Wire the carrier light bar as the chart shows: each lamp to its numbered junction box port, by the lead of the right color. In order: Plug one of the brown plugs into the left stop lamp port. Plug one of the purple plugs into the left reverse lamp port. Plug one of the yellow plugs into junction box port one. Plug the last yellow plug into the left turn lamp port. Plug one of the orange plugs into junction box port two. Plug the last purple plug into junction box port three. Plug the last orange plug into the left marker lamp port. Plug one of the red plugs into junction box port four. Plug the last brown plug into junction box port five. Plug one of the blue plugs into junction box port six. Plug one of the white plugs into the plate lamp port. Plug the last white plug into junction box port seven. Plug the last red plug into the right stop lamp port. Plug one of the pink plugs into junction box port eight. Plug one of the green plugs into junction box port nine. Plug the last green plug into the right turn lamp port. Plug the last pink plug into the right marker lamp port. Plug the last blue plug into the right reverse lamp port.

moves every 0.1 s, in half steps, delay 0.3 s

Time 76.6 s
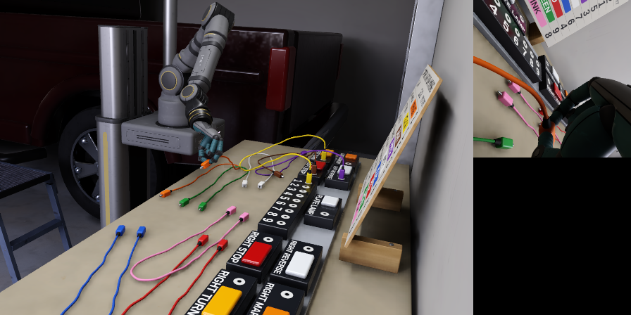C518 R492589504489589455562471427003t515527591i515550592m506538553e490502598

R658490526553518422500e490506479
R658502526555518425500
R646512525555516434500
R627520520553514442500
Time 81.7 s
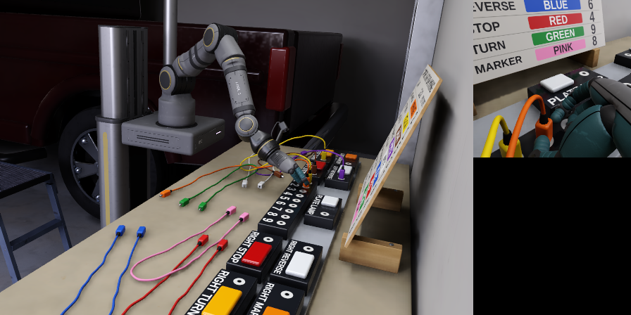C518 R555602512570571510517496402012t516522591i515555591m506537555e492516582

R425400490
R445390493
R466394494
R480408497
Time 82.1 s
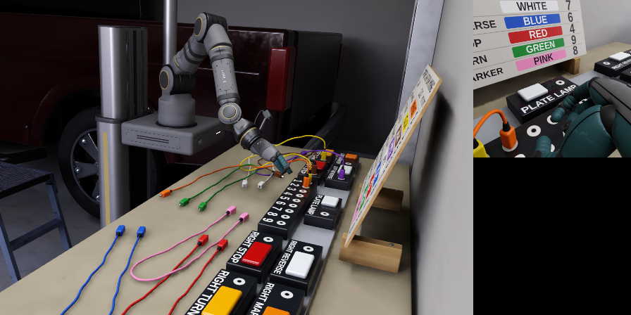C518 R542593510570570509517496402011t515522591i514556591m506537561e484508584

R490438499
hold
R500486500
hold
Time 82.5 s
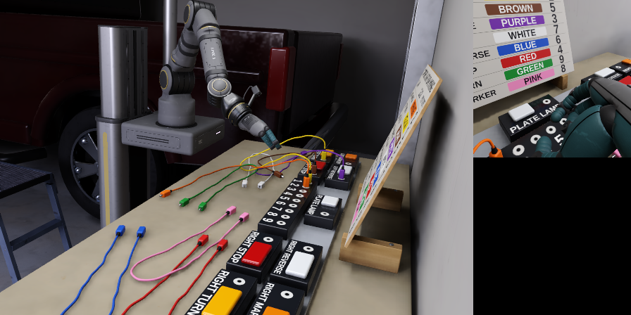C518 R535577509570570509517496402011t514522591i514556592m506536562e476500589

hold
hold
R504500507496490504500
R507500513493480507500
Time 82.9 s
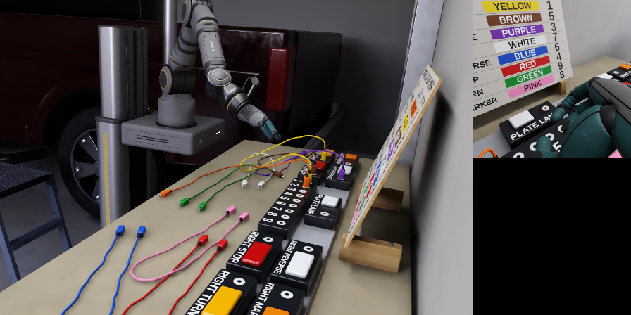C518 R534572509570570509517496402011t514522591i514556592m506536562e474498591

R510500521487470510500
R510500527484462510500
R511502534480454511500
R514502540476446513500
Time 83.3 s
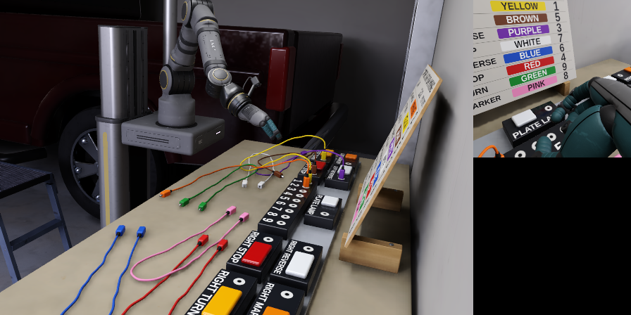C518 R535572510568572512523494403011t514522591i514556592m506536562e474498591

R518502550472438514500
R524500561469430514500
R528500576463420514500
R531502588459414513500
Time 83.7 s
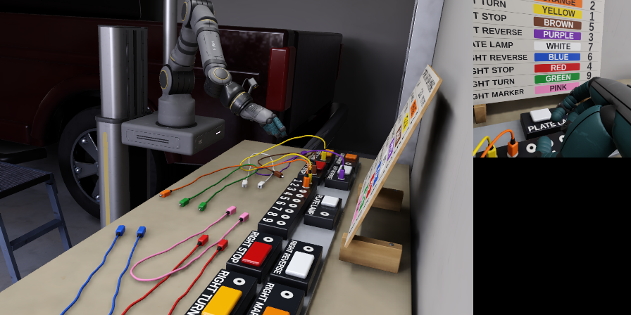C518 R536573516559578519546486412011t514522591i514556592m506536562e474498591

R533502599455408508500
R535504603455406505500
R536504608453404501500
R539504610453404498500
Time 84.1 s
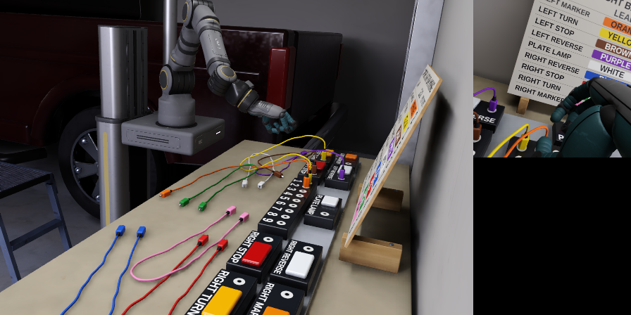C518 R540573528543587524579477443011t514522591i514556592m506536562e475499591

R540504615453404493500
R540506618455406488500
R539506619455406486500
R539508619458406483500
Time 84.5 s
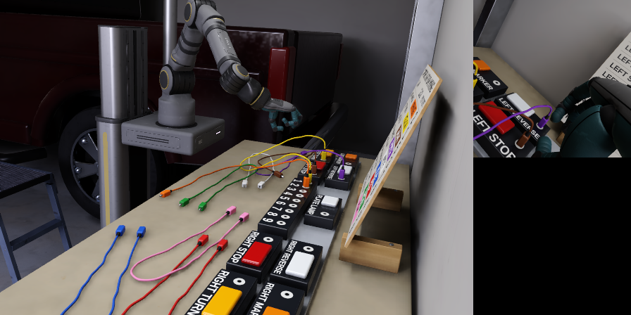C518 R546574544530593520595470496011t514522591i514556592m506536562e476498592

R540508620459406479500
R540510620461406477500
R538510620462406473500
R538512620465404470500
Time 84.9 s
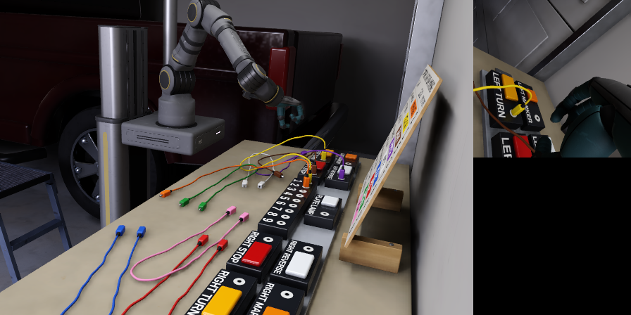C518 R552575562529595511581469549011t514522591i514556592m506536562e479498595

R538512618468404464500
R536514616472406463500
R536516613475406460500
R535516609476406459500
